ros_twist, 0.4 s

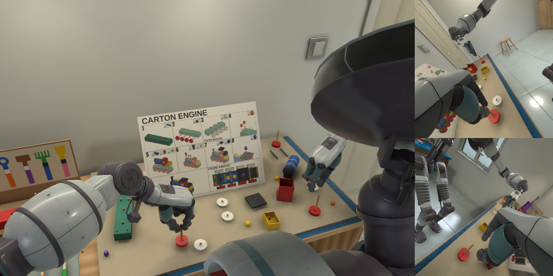R 556 -272 118, -3 11 -99, -27 96 12, 12, tips 21 36 154, 23 81 155, 9 55 93. L 547 177 96, 1 -12 -99, -9 99 -12, 0, tips 21 -46 153, 25 -67 155, 9 -56 79. Base. Camera -66 326 822, 78 -28 -56, -33 -94 2

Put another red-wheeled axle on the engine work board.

right_twist: {linear: {x: 0.000, y: 0.000, z: 0.000}, angular: {x: 0.00, y: 0.00, z: 0.00}}
right_gripper: {position: 0.012}
right_thumb: {thumb_x: 0.000, thumb_y: 0.000, thumb_z: 0.000}
right_index: {index_x: 0.000, index_y: 0.000, index_z: 0.000}
right_middle: {middle_x: 0.000, middle_y: 0.000, middle_z: 0.000}
left_twist: {linear: {x: 0.002, y: 0.001, z: -0.008}, angular: {x: 0.00, y: 0.00, z: 0.00}}
left_gripper: {position: 0.000}
left_thumb: {thumb_x: 0.000, thumb_y: 0.000, thumb_z: 0.000}
left_index: {index_x: 0.000, index_y: 0.000, index_z: 0.000}
left_middle: {middle_x: 0.000, middle_y: 0.000, middle_z: 0.000}
cmd_vel: {linear: {x: 0.000, y: 0.000}, angular: {z: 0.000}}
